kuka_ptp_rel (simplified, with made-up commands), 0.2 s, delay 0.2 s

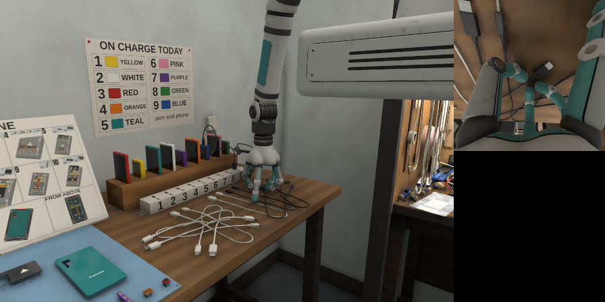R joints 25 64 99 0 17 114, 503 -203 7, -1 0 -100, -75 -66 0, 19, tips 0 -18 132, 113 -37 129, 10 14 133, -10 14 133, -106 -34 135. Torso joints 851. Base. Camera -31 560 354, 65 -72 -23, -74 -67 -1

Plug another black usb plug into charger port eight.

GRIP(19.1)
SET_little({little_x -1.7, little_y -1.0, little_z -1.7})
